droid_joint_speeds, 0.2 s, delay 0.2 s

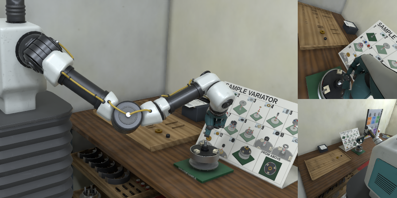R joints 39 41 71 69 -93 -43, 526 -437 141, -7 12 -99, 75 66 2, 9, tips 18 29 107, 18 63 108, 6 44 67, -10 41 60, -21 40 54. Torso joints 398. Base. Camera -520 -1460 761, 57 76 -32, 81 -59 4

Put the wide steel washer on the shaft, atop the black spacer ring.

[-0.04, -0.03, -0.08, -0.02, 0.08, -0.09, 1.00, 0.000, 0.000, 0.000, 0.000, 0.000, 0.000, 0.000, 0.000, 0.000, 0.000, 0.000, 0.000, 0.000, 0.000, 0.000, 0.000, 0.000, 0.000, 0.00]
